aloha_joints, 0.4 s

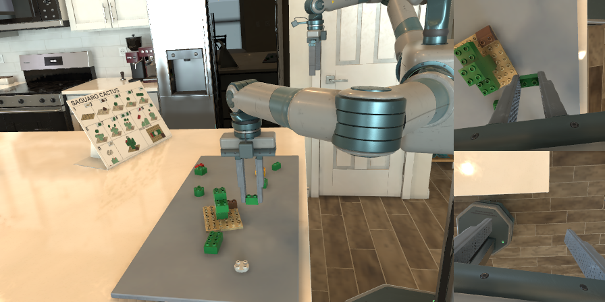R joints -12 127 23 116 -54 81 -145, 448 -403 277, 0 0 -100, 0 -100 0, 128. L joints 115 74 -113 119 -83 88 -37, 475 437 94, -1 -1 -100, -98 -17 1, 30. Torso joints 712. Base. Camera 199 1246 537, 36 -87 -35, -93 -36 -7
[2.014, 1.298, -1.979, 2.073, -1.447, 1.534, -0.649, 0.24, -0.209, 2.212, 0.409, 2.031, -0.945, 1.419, -2.528, 1.00, 0.712, 0.000, 0.000, 0.000]

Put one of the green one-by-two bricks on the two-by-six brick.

[2.033, 1.184, -1.997, 1.824, -1.405, 1.532, -0.495, 0.00, -0.205, 2.213, 0.411, 2.029, -0.941, 1.424, -2.530, 1.00, 0.710, 0.000, 0.000, 0.000]
